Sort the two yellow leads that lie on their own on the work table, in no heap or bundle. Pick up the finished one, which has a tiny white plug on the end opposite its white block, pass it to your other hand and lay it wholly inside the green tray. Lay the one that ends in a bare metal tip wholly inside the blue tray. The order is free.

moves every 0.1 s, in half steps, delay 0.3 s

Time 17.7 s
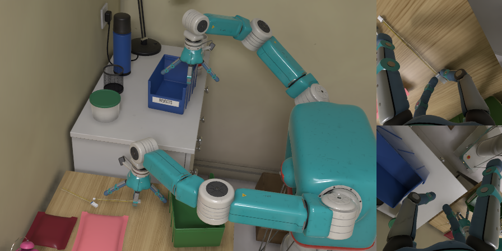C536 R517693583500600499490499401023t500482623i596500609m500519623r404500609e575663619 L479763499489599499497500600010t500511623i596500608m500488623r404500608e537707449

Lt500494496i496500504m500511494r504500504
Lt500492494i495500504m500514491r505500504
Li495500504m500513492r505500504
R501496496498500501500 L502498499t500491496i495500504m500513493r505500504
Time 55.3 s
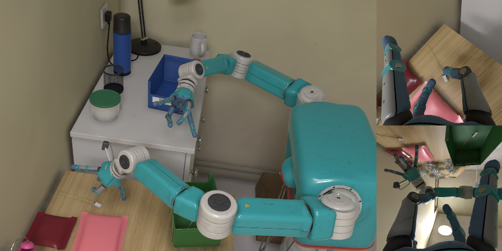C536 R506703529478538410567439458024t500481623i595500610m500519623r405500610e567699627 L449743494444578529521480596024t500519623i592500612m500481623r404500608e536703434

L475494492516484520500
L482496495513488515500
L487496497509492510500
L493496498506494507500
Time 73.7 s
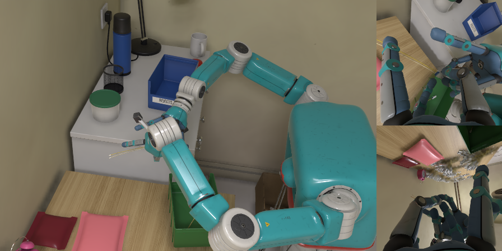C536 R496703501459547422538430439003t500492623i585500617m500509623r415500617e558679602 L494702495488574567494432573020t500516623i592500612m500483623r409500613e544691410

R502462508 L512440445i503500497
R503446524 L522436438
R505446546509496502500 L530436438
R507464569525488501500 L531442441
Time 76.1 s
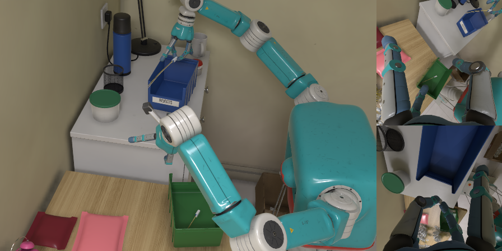C536 R505684607485598491579507439003t500492623i585500617m500509623r415500617e576665622 L502674467487574567494432573070t500542623i592500612m500458623r404500609e554680398

R505492555517490501500
R503494532511494501500
R502494516506498500500
R504496505
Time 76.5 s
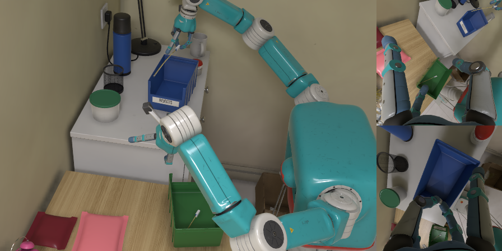C536 R506682626484598509584518450003t500493622i581500620m500509623r419500620e578664624 L502674467487574567494432573070t500542623i592500612m500458623r404500609e554680398

hold
hold
hold
R502504499
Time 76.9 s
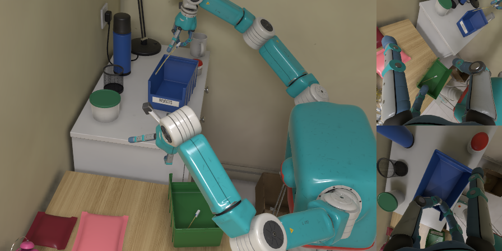C536 R507681629484598512585520452003t500493622i580500620m500509623r420500620e579664624 L502674467487574567494432573070t500542623i592500612m500458623r404500609e554680398

R501516498499500498500
R501534498
R501548498497502497500
R504560499496502495500
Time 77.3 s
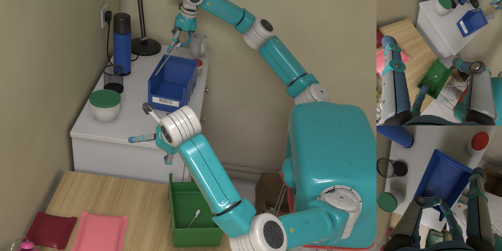C536 R507683629484598512585520452003t500493622i580500620m500509623r420500620e579664625 L502674467487574567494432573070t500542623i592500612m500458623r404500609e554680398

R501566498496502495500e510522522
R501568498
R501568498499500496500
R502570499499500496500
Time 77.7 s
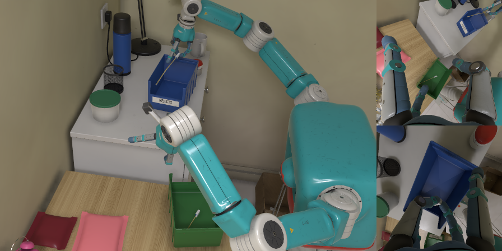C536 R507695629487599511585517451003t500493622i580500620m500510623r420500620e580669629 L502674467487574567494432573070t500542623i592500612m500458623r404500609e554680398

R500570500
R502568501499500498500
R502566501
R501562502499500498500
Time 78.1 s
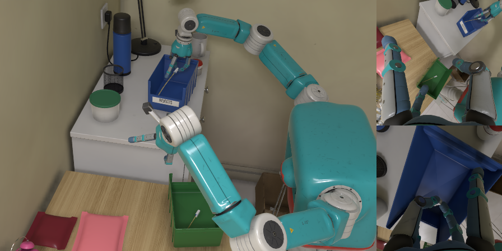C536 R507711628490599510586514450003t500493622i580500620m500509623r420500620e581674633 L502674467487574567494432573070t500542623i592500612m500458623r404500609e554680398

R501556502499500498500
R502546499499500498500
R502538499
R502532499499500498500
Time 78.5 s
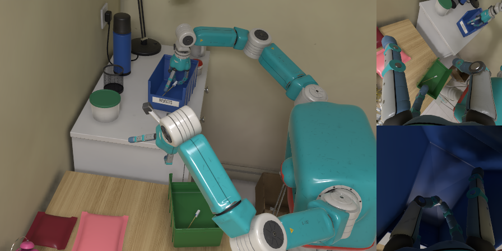C536 R506724629491599510586513450003t500493622i580500620m500510623r420500620e582680636 L502674467487574567494432573070t500542623i592500612m500458623r404500609e554680398

R501524502
R500514500
R502506499
R502502499
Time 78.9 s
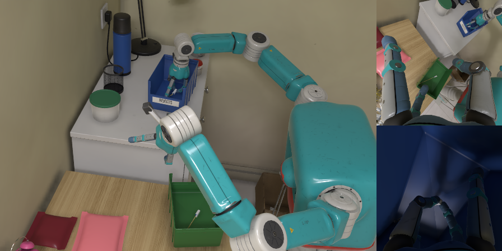C536 R506734629493599509586511450003t500493622i580500620m500510623r420500620e581683637 L502674467487574567494432573070t500542623i592500612m500458623r404500609e554680398

hold
hold
hold
Rt500504498i502500499m500493497r498500499
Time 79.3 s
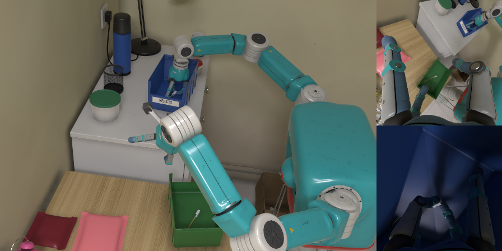C536 R506736629493599509586511450003t500493622i580500620m500510623r420500620e581684638 L502674467487574567494432573070t500542623i592500612m500458623r404500609e554680398

Rt500499500i501500500m500499500r499500500
Rt500499500m500501500
Rt500498500m500503500
Rt500497499m500504499
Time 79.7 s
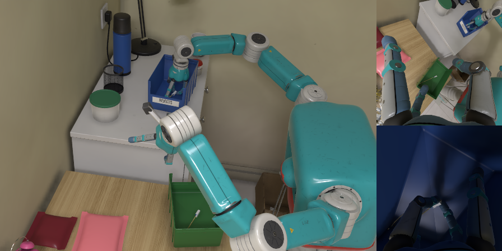C536 R506736629493599509586511450004t500492622i580500620m500510623r420500620e581684638 L502674467487574567494432573070t500542623i592500612m500458623r404500609e554680398

Rt500494500i504500497m500506500r496500497
Ri509500494r491500494
Rt500496501i511500492m500503500r489500492
Rt500498501i511500492r489500492
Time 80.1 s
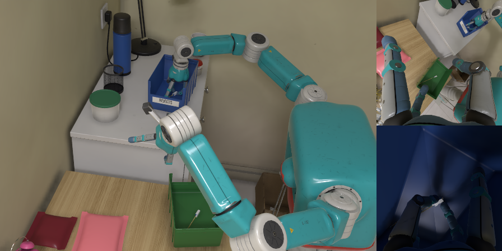C536 R506736629493599509586511450010t500489622i581500620m500513623r419500620e581684638 L502674467487574567494432573070t500542623i592500612m500458623r404500609e554680398

Ri507500494r493500494
R502492499t500499500i506500495r494500495
R501484498i503500497r497500497
R498468494501500502500i503500497r497500497
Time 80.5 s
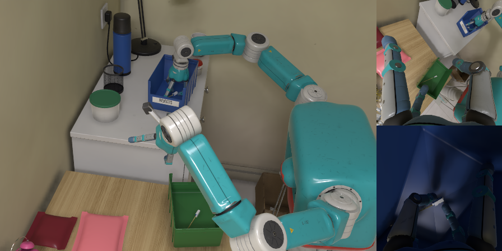C536 R506736629493599509586511450019t500484623i591500613m500516623r409500613e581684638 L502674467487574567494432573070t500542623i592500612m500458623r404500609e554680398

R497450490501500504500r498500498
R496430487501500504500
R497410482501500504500
R497398482502500506500
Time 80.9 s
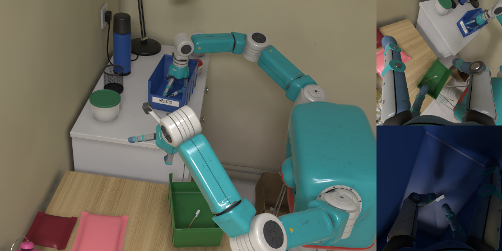C536 R506732628492599510586512450019t500484623i595500610m500517623r405500610e581683637 L502674467487574567494432573070t500542623i592500612m500458623r404500609e554680398

R500394484502500506500
R510402497501500504500t500491500m500509500e505460482
R528414519t500483500m500517500e520462497
R539428535t500476500m500524500
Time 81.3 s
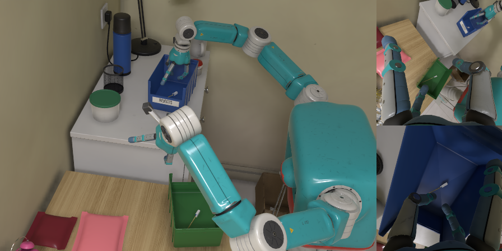C536 R505712624488599510585516450019t500484623i596500609m500517623r404500609e580677634 L502674467487574567494432573070t500542623i592500612m500458623r404500609e554680398

R538442533
R532452526t500490500
R525462522
R519472517
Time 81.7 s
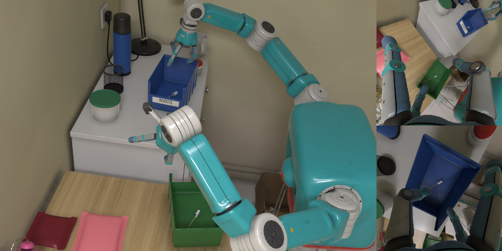C536 R510696628487599511585517450048t500468623i596500609m500530623r404500609e583669632 L502674467487574567494432573070t500542623i592500612m500458623r404500609e554680398

R513482511
R507488504
hold
hold
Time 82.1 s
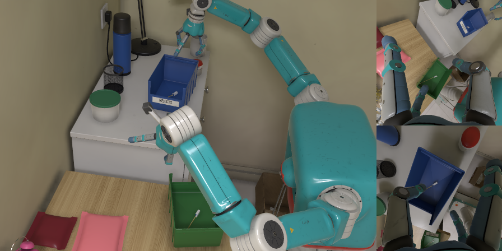C536 R515688633487599510585517450069t500459623i596500609m500541623r404500609e587667634 L502674467487574567494432573070t500542623i592500612m500458623r404500609e554680398

hold
hold
hold
hold
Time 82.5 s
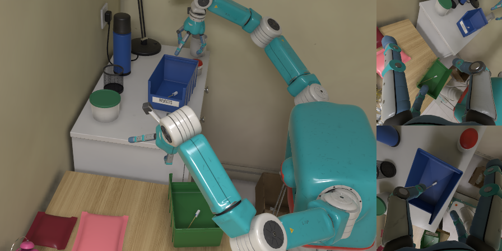C536 R516687633487599511585516450070t500458623i596500609m500542623r404500609e587666634 L502674467487574567494432573070t500542623i592500612m500458623r404500609e554680398

hold
hold
hold
hold
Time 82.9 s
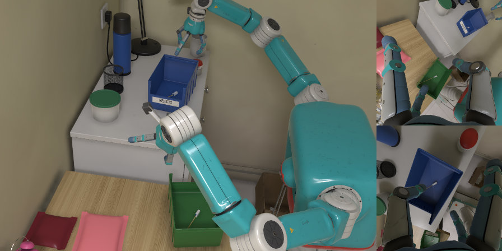C536 R516687633487599511585516450070t500458623i596500609m500542623r404500609e587666634 L502674467487574567494432573070t500542623i592500612m500458623r404500609e554680398

hold
hold
hold
hold
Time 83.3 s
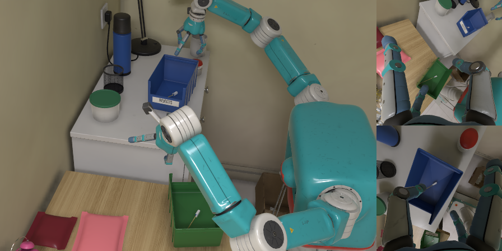C536 R516687633487599511585516450070t500458623i596500609m500542623r404500609e587666634 L502674467487574567494432573070t500542623i592500612m500458623r404500609e554680398

hold
hold
hold
hold
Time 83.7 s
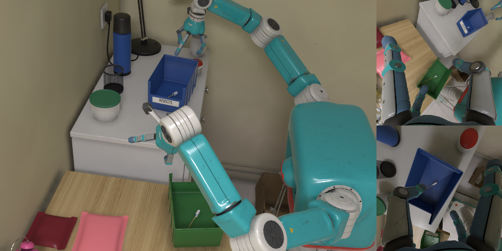C536 R516687633487599511585516450070t500458623i596500609m500542623r404500609e587666634 L502674467487574567494432573070t500542623i592500612m500458623r404500609e554680398

done
